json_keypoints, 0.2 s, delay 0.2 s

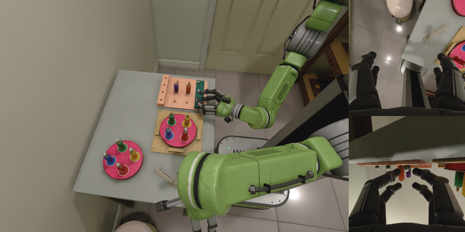R 407 -95 34, 84 -46 -29, 48 88 -1, 24, tips 18 -20 147, 18 20 146, -18 20 146, -18 -20 147. L 426 331 164, -1 0 -100, 37 -93 0, 126, tips 18 74 147, 18 -74 147, -18 -74 147, -18 74 147. Base. Camera 468 393 696, 6 -51 -86, -99 -11 -1
{"right": {"points": [306.5, -40.0, 68.3, 396.7, -114.7, 34.1, 417.8, -76.1, 33.9], "thumb": [18.3, -20.0, 146.6], "index": [18.4, 20.0, 146.4], "middle": [-18.4, 19.9, 146.4], "ring": [-18.4, -20.4, 146.5]}, "left": {"points": [426.7, 330.7, 284.1, 452.8, 263.0, 163.9, 399.0, 398.8, 164.4], "thumb": [18.4, 74.0, 146.6], "index": [18.4, -74.1, 146.5], "middle": [-18.4, -74.1, 146.5], "ring": [-18.4, 74.1, 146.5]}, "base": [0.0, 0.0, 0.000]}

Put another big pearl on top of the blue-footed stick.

{"right": {"points": [320.4, -53.5, 102.5, 401.9, -118.0, 38.6, 421.2, -78.2, 38.3], "thumb": [18.3, -19.6, 146.6], "index": [18.4, 19.5, 146.3], "middle": [-18.4, 20.1, 146.4], "ring": [-18.4, -20.0, 146.7]}, "left": {"points": [426.6, 330.5, 284.3, 452.7, 262.7, 164.0, 399.0, 398.6, 164.6]}, "base": [0.1, 0.0, 0.000]}
